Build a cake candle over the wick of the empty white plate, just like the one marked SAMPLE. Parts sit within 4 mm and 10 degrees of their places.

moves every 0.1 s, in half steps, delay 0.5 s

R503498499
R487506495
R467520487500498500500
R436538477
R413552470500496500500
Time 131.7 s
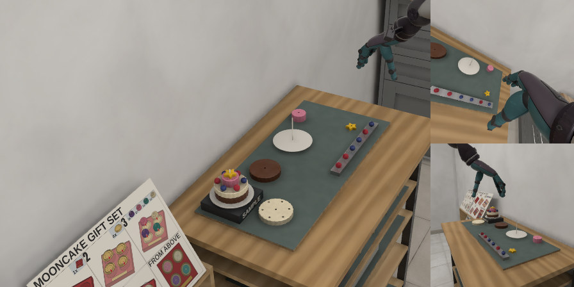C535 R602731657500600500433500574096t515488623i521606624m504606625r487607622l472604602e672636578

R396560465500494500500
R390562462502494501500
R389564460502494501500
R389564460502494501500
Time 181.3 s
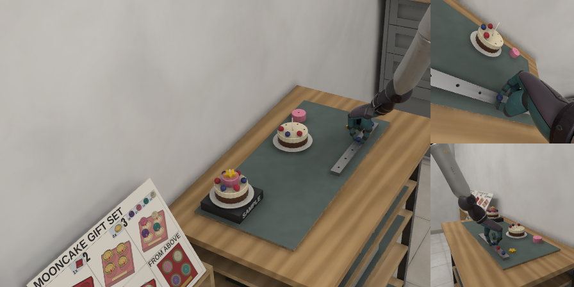C535 R593790657500600500431500573005t515533624i516562626m507544571r490540563l479539557e633659607

R503482497
R503470497m500500497r500501498
R498464499
R474458507t501504499i500494498m500501499r499502499l500501500
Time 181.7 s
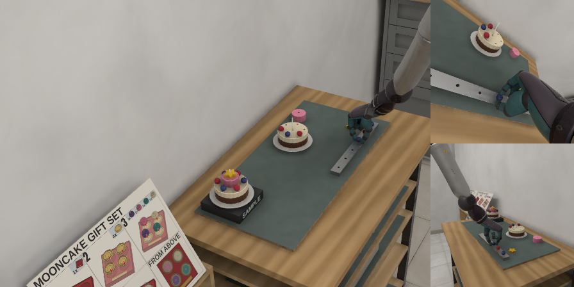C535 R593790657500600500431500573005t515533624i516562626m507544567r490540560l479540554e633659607

R445458514t501502500i500496499m500500502r499502501l500501501
R414462522500498500500m500500503r500501502l500500502
R398470524500496500500t501504499m500499503r500500502
R388476526m500500503r500499502l501499502
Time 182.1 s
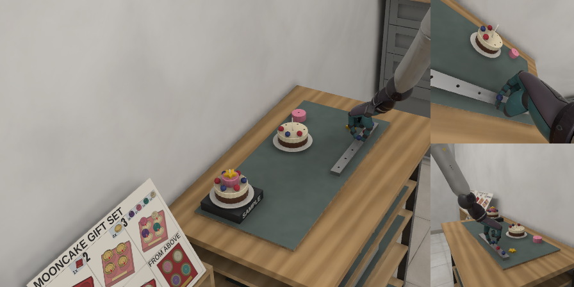C535 R593787656500600499431501572004t515533624i516560625m507544564r491541557l479540552e636656605

R386478527502496501500
R388482526
R393486524502496501500
R415494520
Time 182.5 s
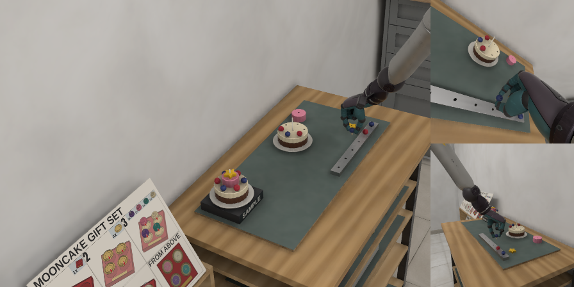C535 R585781659500600499431501572006t515531624i516560625m507544565r490542558l478541553e637655605

R438502514
R469506507
R488504504
hold
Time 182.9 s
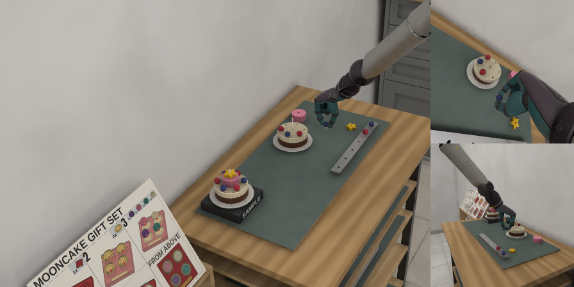C535 R565777663501600499429501571005t515532624i515560625m507544568r490541560l479540554e632660608

hold
R503498499
hold
R499500502
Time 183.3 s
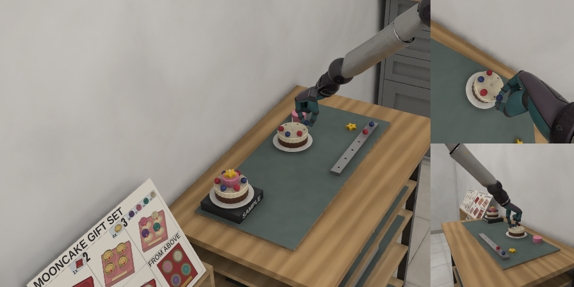C535 R552777666501600500429501570005t515532624i515560625m507544568r490541560l479540554e627666610

R496502505
R496506505
R499508502
R503510499
R503512499
R503512499
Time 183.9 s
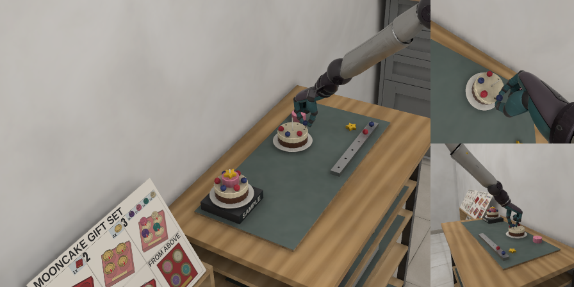C535 R552778667500600500429500570005t515532624i515560625m507544568r490541560l479540554e626666610

R503512499
R503508499
hold
hold
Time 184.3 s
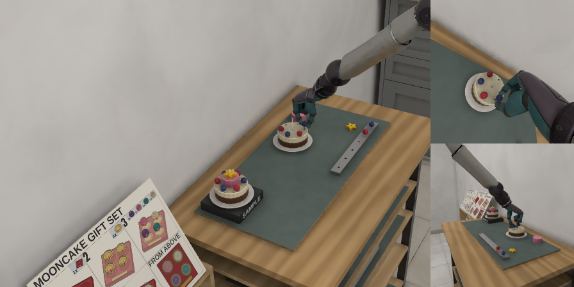C535 R551779667500600500429500570005t515532624i515560625m507544568r490541560l479540554e625668611

hold
R503498499t500502499i500498499
R503496499t500501500i500499500
R503494499t500498500i500502500
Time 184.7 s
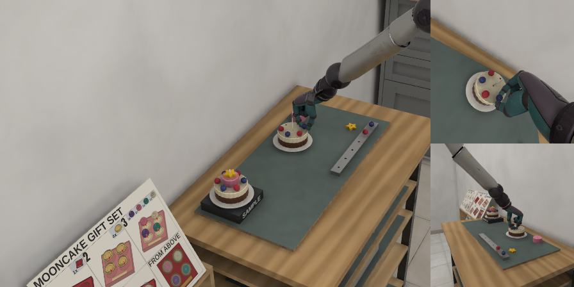C535 R551781667500600500428500570005t515532624i515560625m507544568r490541560l479540554e624669611

R502490501t500496500i500504500
R502486501t500495500i500505500
R506480500t500497500i499505500m500500501r500500501l500500501
R527474498499496502500m500499503r500500502l500500502
R553472497499494502500m500499504
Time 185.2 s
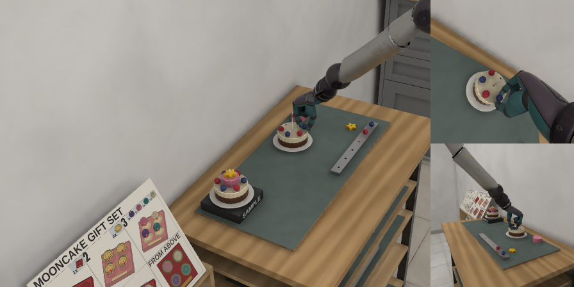C535 R551782667500600500429500570006t515531624i515561625m507544568r490541560l479540554e624669611

R584482499501490503500r500500502l500500502
R606496499500488500500m499500502r500500502
R619506498500488500500m499500502r500500502l500500502
R621508499500488500500r500500502
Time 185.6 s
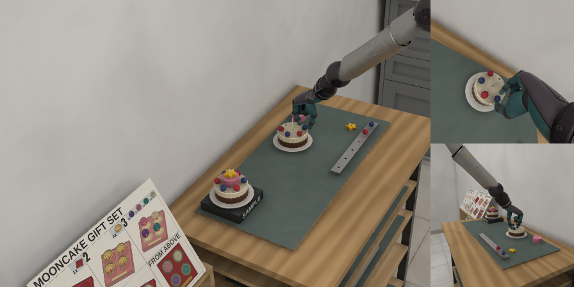C535 R551779667500600500428500570013t515527624i515566625m507544568r490541560l479540555e626667611

R622508497500488500500m500501502r500500502
R621508499500488500500l500499501
R617514497497488501500r500499501
R607520497497488501500r500499501
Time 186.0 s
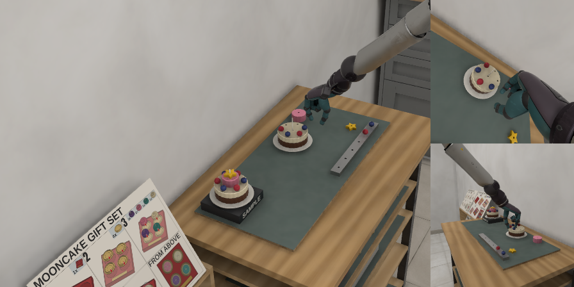C535 R563777667500600500425499566013t515527624i515567625m507543572r490541563l478540557e636662613

R576530498l501500501
R546536499500494500500
R519530497
R507516499
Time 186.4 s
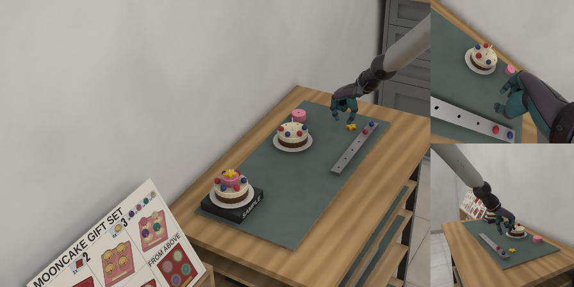C535 R584778667500600501421499561014t515527624i515568625m506544574r490541565l478540559e655660618

hold
hold
hold
hold
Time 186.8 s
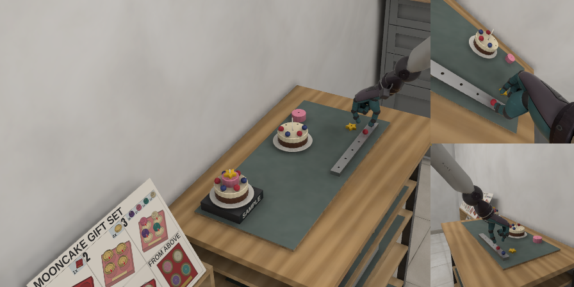C535 R599783667499600500417499556014t515527624i515568625m506544574r490540566l479539560e671663623

R499498497
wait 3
R501508498500502500500
R501516498
R501524498
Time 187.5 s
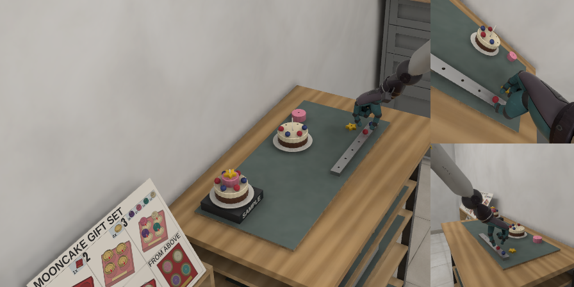C535 R600785667499600500417500556014t515527624i515568625m506544574r490540566l479539560e671665624

R503528499
R503522499
Rt500504500i501495500
R501504498
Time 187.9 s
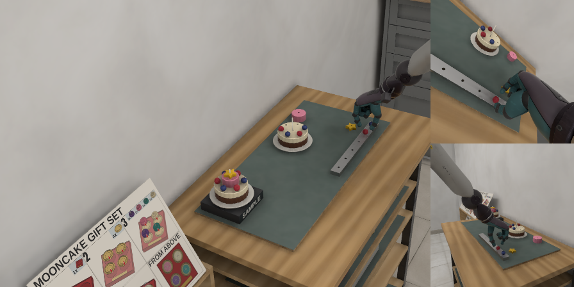C535 R600786667500600500417500556014t515527624i515568625m506544574r490540566l479539560e670664624

R501502498i501495500
Rt500503500i500496500
Rt500499500i500499500
Rt500504499i500494498m500500499r500500499l500500499
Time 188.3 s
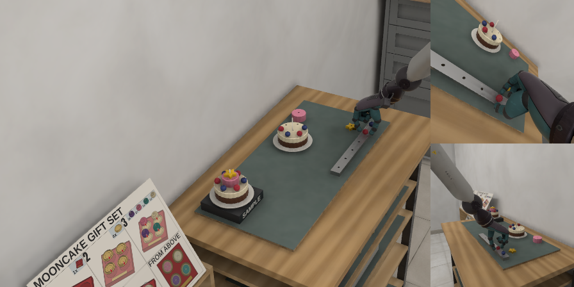C535 R600790667499600500417500556013t515527624i515567626m506544574r490540566l479539560e667667625

Rt500508498i501491497m500500497r500500497l500500497
Ri501491497
Rm500500497r500500497l501500497
Rt501507498m500500497r500500497l501501498
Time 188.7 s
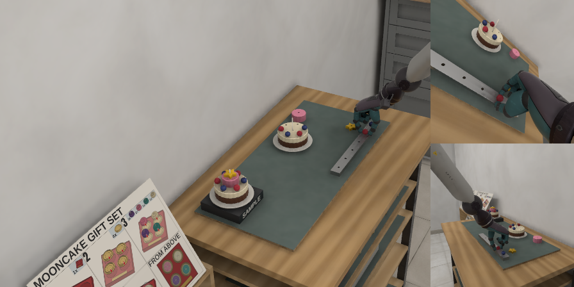C535 R599790667499600500417500557007t515530624i516563626m506544574r490540566l479539560e667667625

Rm500500497l501501498
R503498499m500500497r500500497l500500498
R503494499
R503488499m500500497r500501497l500500498
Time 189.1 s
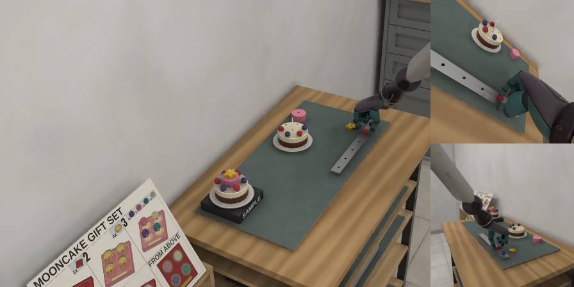C535 R599790667499600500417500556006t515532624i515561625m506544572r490540563l479539557e666667625

R503480499
R501472498
R494464498m500500497r500501498l500501498
R471458503500494500500
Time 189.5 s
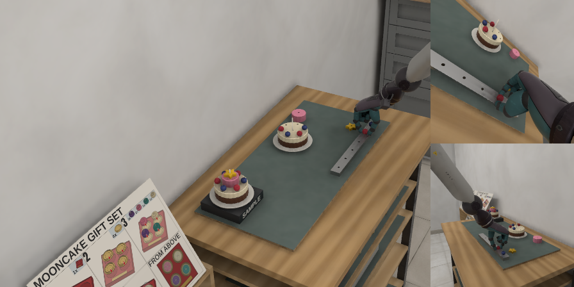C535 R599790667500600500417500556005t515532624i515561625m507544568r490540560l479540554e667667625

R442458509500490500500
R412466514500484500500m500501499r499501499l500501499
R393474515500480500500
R382478515500476500500e472558543
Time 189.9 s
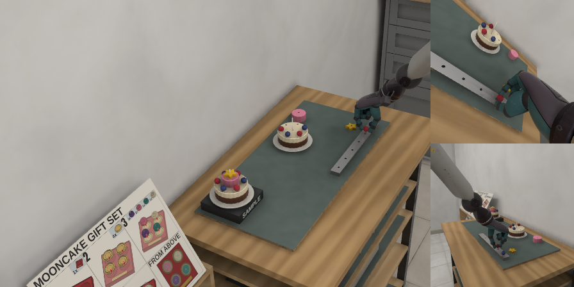C535 R600787667500600500417500556005t515532624i516561625m507544566r490541558l479540553e668665624

R381480517500476500500e465566544
R381482517502478501500e458570541
R383484518502478501500e447574537
R384486516502478501500e440576532
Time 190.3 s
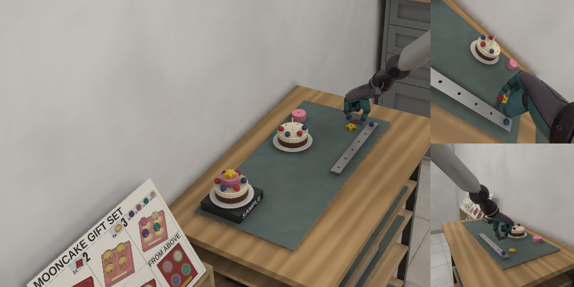C535 R589781668500600500414500551006t515532624i516561625m507545563r490542556l478542551e669666625

R390490516500478500500
R411498512500482500500
R439506508500488500500
R468506504
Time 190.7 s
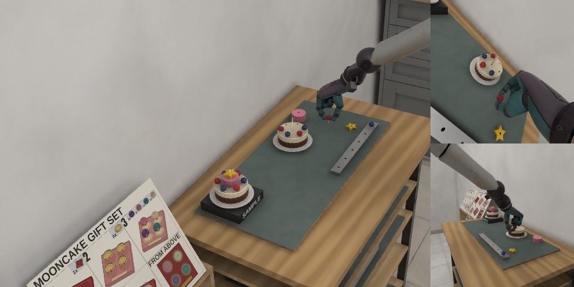C535 R568778672500600500408500538006t515532624i516561625m507545563r490542556l478542551e664676632

hold
hold
hold
R501500498501500503500
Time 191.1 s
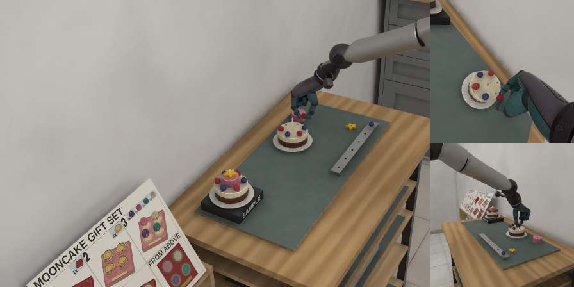C535 R550777675501600500404501526006t515532624i516561625m507545563r490542556l478542551e653689637

R500502496
R500506496501498503500
R500508496
R501510498
R501510498
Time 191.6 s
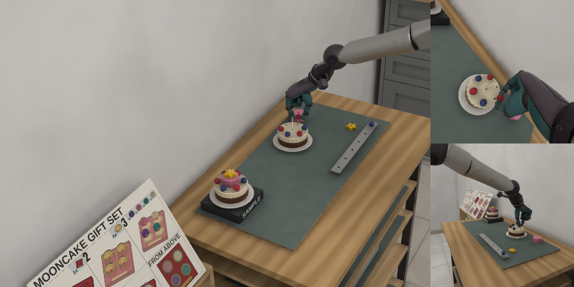C535 R547777675501600500403501525006t515532624i516561625m507545563r490542556l478542551e650693638

R501512498
R501512498
R501510498
R501506498
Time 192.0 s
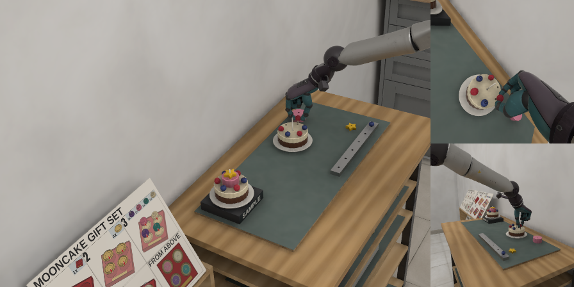C535 R547779675500600500403500524006t515532624i516561625m507545563r490542556l478542551e650694638

hold
hold
hold
Rt500504499i501496499
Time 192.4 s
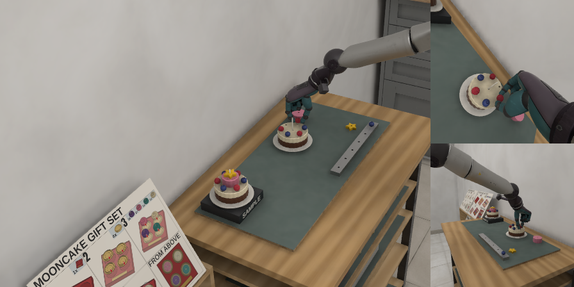C535 R547781675499600500403499524006t515532624i516561625m507545563r490542556l478542551e649695638

R503496499t501500500i500499500
R503494499t500498500i500502500
R503490499t500497500i500504500
R501484498i500503500
R504478500m500500501r500500501l500500501
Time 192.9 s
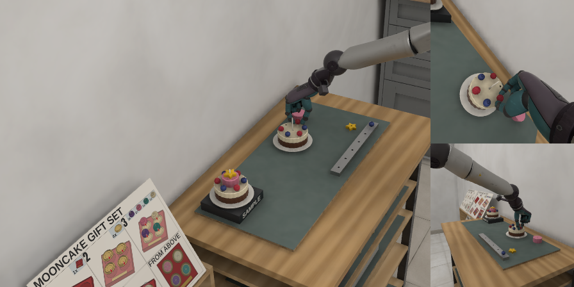C535 R547782675499600500403499524006t515532624i516561625m507545563r490542556l478542551e649695638

R517464500500504500500t500498500i500502500m500498504r500500503l500498504
R538454502500506500500m500497506r500499504l500499503
R570466502500512500500i500502500m500499504r500498507l501498505
R600490503500516500500i499501500m500500503r500500504l500500503
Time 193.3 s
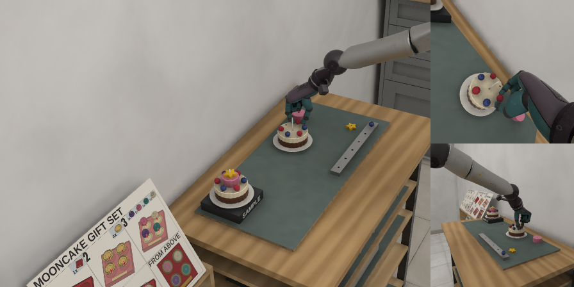C535 R547781675499600500403499524009t516530624i516563625m507545563r490542556l478542551e649695638

R619510504500520500500m500500502r500500504l500500503
R623518504500520500500r500500502l500500502
R623520504498520499500m499500502r500500502
R623520504498520499500m499500502r500500502e568464482
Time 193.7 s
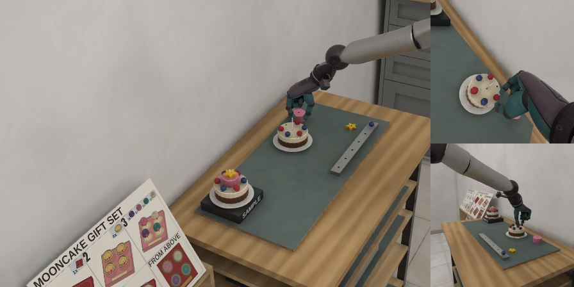C535 R549776675499600500403499526012t515528624i516566625m507543567r490542559l478541554e652690637

R623518504498522499500m500500502l501500501e566468479
R623518504500522500500m500500502r500499501
R620520503500520500500m500500502
R613522502501518498500l500499501
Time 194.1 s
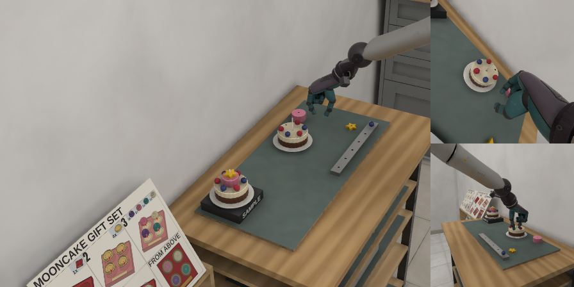C535 R567776676499600501407499536013t515527624i515567625m507543570r490541564l478540557e664681634

R588524501499514497500m500501502
R560526500499510497500
R530520499
R513510499500502500500
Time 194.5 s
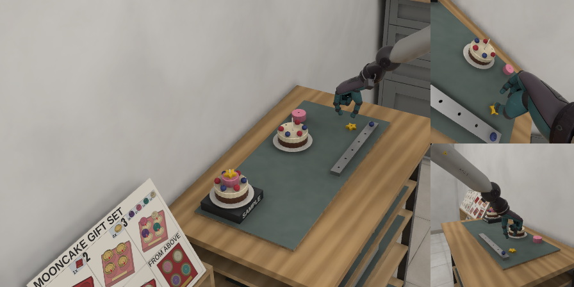C535 R589779677499600500412499548013t515527624i515567625m506542572r490541566l479540559e676674631

hold
hold
hold
R501506498
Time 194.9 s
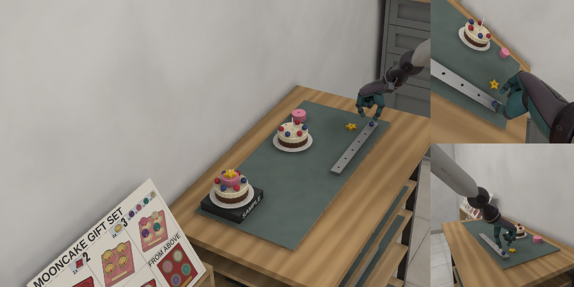C535 R605784677500600500417500556013t515527624i515567625m506543574r490540566l478539560e683671628

R501514498
R501524498
R500526500
R498522499
Rt499503500i500496500
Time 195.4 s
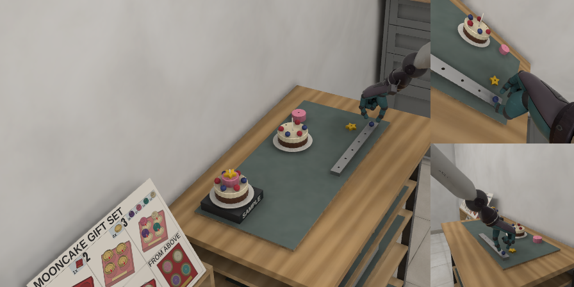C535 R607785677500600500417500556013t515527624i515567625m506543574r490540566l478539560e683672628

R501504498
R501500498
Rt500503500i500496500
R501500498
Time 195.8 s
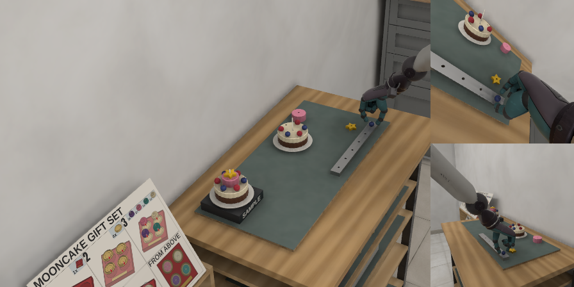C535 R607789677500600500417500556013t515527624i515567625m506543574r490540566l478539560e681674630

Rt500503500i500497500
Rt500501500i500497499
Rt501505499i501493498m500500498r500501498l501501498
Rt501507498i501491497m500500497r500500497
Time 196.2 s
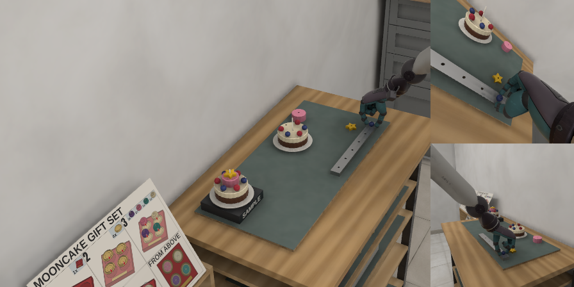C535 R607790677500600500417500556009t515530624i515564625m506543574r490540566l478539560e681674630

Rm500500497r500500497l501501497
Rm500500497r500500497
Rm500500497r500500497l500500498
R501496498m500500497r500500497l500500498
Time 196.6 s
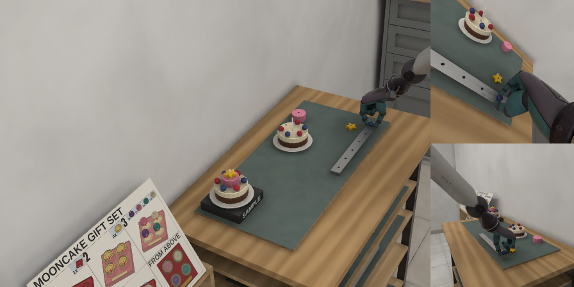C535 R607790677500600500417500556006t515532624i515562626m506543574r490540566l478539560e681674630

R501494498m500500497r500500497l500500498
R501488498
R501480498t500504499i501493498m500500497r500501497l500501498
R501470498t500502500i500497500r500501498
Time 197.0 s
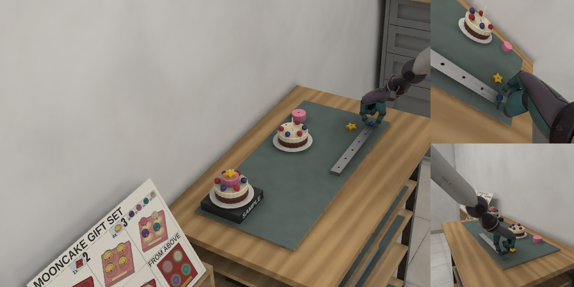C535 R607790677500600500417500556005t515533624i515561625m507544570r490540562l479540556e681674630

R494464498m500500499r500502499
R467458497m500500501r500501501l501500501
R431452496t501505499i501496499m500500502r500500502
R395456494
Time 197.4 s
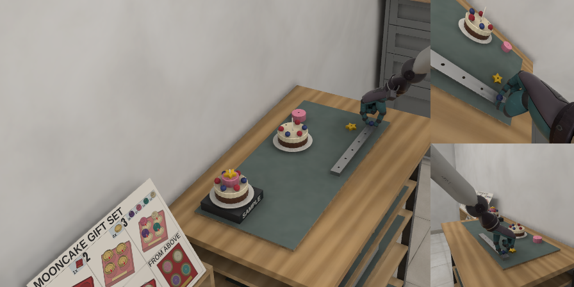C535 R607789677500600500417500556004t515533624i516561625m507544567r490540559l479540554e681674630

R375462495
R367470494
R364472495
R365472493
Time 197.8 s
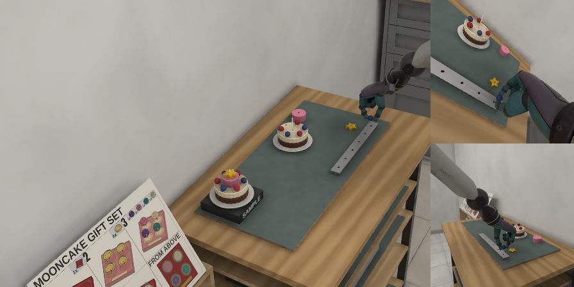C535 R604783677500600500417500556005t515532624i515561626m507544566r490542559l479541553e682671628

R362472494e404522498
R364472495
R366474496
R373488494
